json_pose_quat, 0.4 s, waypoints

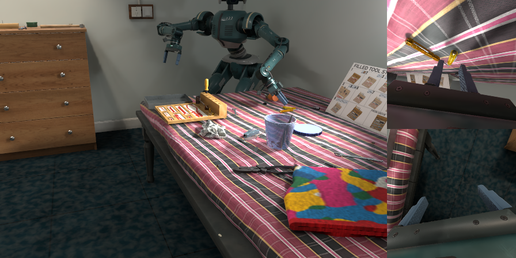R 444 -195 178, 34 0 -94, 0 -100 0, 110. L 397 662 40, -23 64 -73, -94 -34 -1, 34. Base. Camera 2179 1524 575, -71 -62 -34, -66 75 0
{"right": {"position": [0.444, -0.195, 0.178], "rotation": [0.002, 0.985, -0.001, 0.170], "gripper": 0.110}, "left": {"position": [0.397, 0.662, 0.040], "rotation": [0.212, -0.762, 0.534, 0.297], "gripper": 0.034}, "base": [0.000, 0.000, 0.000]}

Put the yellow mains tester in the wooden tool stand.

{"right": {"position": [0.443, -0.195, 0.179]}, "left": {"position": [0.391, 0.680, 0.020], "rotation": [0.213, -0.761, 0.536, 0.297], "gripper": 0.028}}
